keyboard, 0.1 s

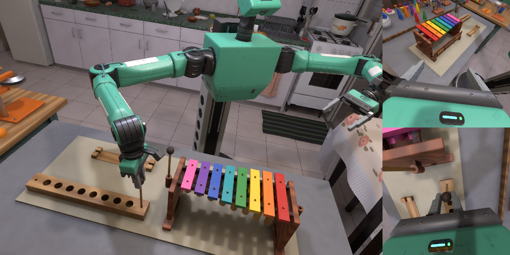R -108 624 515, 13 99 -3, -22 0 -98, 25. L 601 453 733, -76 59 -29, -36 0 93, 110. Base. Camera 811, 6 60 80, 100 -10 0

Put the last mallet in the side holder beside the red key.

R> r8 x6
